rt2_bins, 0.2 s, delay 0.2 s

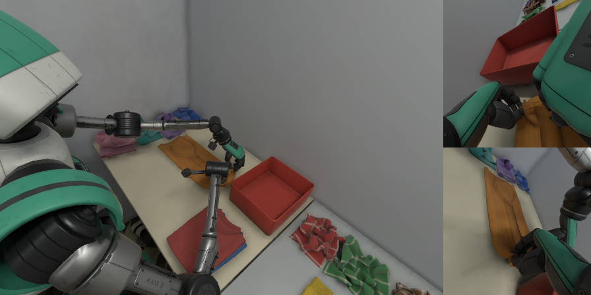R 512 -88 46, 11 -5 -99, 62 78 3, 0, tips 16 44 122, 21 58 125, 4 56 124, -12 54 122, -28 55 109. L 628 -68 46, -3 4 -100, -57 82 5, 0, tips 16 -42 122, 21 -57 125, 4 -57 125, -12 -52 122, -27 -54 110. Base. Camera 110 -499 707, 55 54 -63, 74 -67 8

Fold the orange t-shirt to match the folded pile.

0 128 135 142 129 130 128 255 128 128 128 128 128 128 128 128 128 128 127 128 128 128 128 127 134 142 128 128 128 254 128 128 128 128 129 128 128 129 128 128 128 128 128 128 128 128 128 128
